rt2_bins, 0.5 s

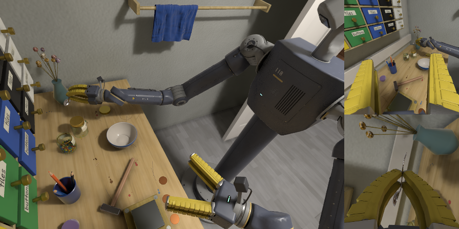R 844 -546 178, 85 -51 -11, -20 -12 -97, 1. L 635 106 370, 54 -84 -7, -84 -53 -4, 110. Camera 805 235 824, -42 -54 -73, -87 48 15

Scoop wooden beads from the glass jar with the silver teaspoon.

0 147 141 134 60 152 144 255 128 128 128 128 128 128 0
